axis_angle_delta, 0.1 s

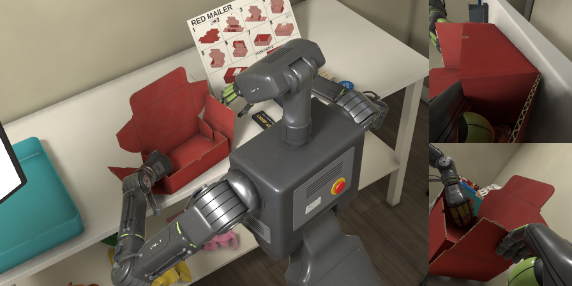R 500 -201 111, 25 52 -82, 37 73 58, 50, tips 15 14 125, 21 79 125, 4 79 125, -12 80 122, -28 82 109. L 541 100 30, 75 -15 -65, 11 99 -9, 0, tips 15 -43 123, 21 -55 126, 1 -52 125, -13 -49 123, -29 -51 110. Base. Camera -654 700 1391, 59 -41 -69, -64 -76 -9

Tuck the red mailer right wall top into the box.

right position: 0.8 3.0 0.9; rotation: 0.00 0.00 1.00 17.0; thumb: 0.0 0.0 0.0; index: 0.0 0.1 0.0; middle: 0.0 0.0 0.0; ring: 0.0 0.0 0.0; little: 0.0 0.0 0.0
left position: -0.1 0.0 -0.9; rotation: -0.13 -0.99 -0.01 1.3; thumb: 0.7 -3.9 -2.4; index: -0.2 2.5 -1.3; middle: 0.3 1.1 -0.7; ring: 0.3 0.9 -0.4; little: 0.2 0.3 -0.2
base: 0.0 0.0 0.0
